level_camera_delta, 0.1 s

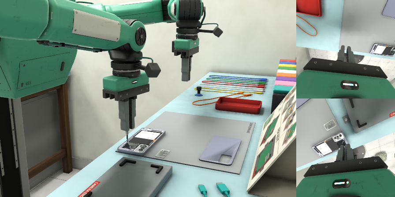R -48 264 737, 1 100 -1, -62 0 -78, 8. L 120 205 1019, 0 100 0, -40 0 -92, 8. Base. Camera 337, 0 26 97, 100 0 0

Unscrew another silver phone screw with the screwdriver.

R491500503501560500492 L500501500500500500501 B500500500
